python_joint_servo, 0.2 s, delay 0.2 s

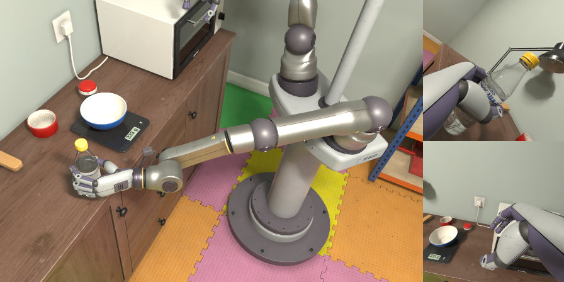R joints -34 -6 129 -75 63 133, 442 -240 348, 47 14 -87, 52 -84 15, 62, tips 17 9 137, 26 87 138, 6 88 138, -11 31 88. L joints -7 89 29 -27 -24 90, 893 41 100, 56 -82 -5, -82 -56 -6, 30, tips 17 -28 135, 25 -77 137, 5 -72 137, -14 -76 133. Camera 908 775 997, -33 -58 -75, -91 41 9
right.servo_j([-0.585, -0.108, 2.256, -1.316, 1.101, 2.315])
right.gripper.move(0.062)
right.move_thumb(0.017, 0.009, 0.137)
right.move_index(0.026, 0.087, 0.138)
right.move_middle(0.006, 0.088, 0.138)
right.move_ring(-0.011, 0.031, 0.088)
left.servo_j([-0.117, 1.557, 0.506, -0.475, -0.419, 1.579])
left.gripper.move(0.030)
left.move_thumb(0.017, -0.028, 0.135)
left.move_index(0.025, -0.077, 0.137)
left.move_middle(0.005, -0.072, 0.137)
left.move_ring(-0.014, -0.076, 0.133)

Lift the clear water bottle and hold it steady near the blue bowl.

right.servo_j([-0.610, 0.058, 2.079, -1.198, 1.200, 2.240])
right.gripper.move(0.046)
right.move_thumb(0.017, 0.016, 0.137)
right.move_index(0.026, 0.085, 0.138)
right.move_middle(0.005, 0.085, 0.138)
right.move_ring(-0.011, 0.031, 0.087)
left.servo_j([-0.122, 1.528, 0.556, -0.446, -0.435, 1.550])
left.gripper.move(0.015)
left.move_thumb(0.019, -0.053, 0.128)
left.move_index(0.024, -0.062, 0.133)
left.move_middle(0.005, -0.064, 0.133)
left.move_ring(-0.014, -0.071, 0.132)
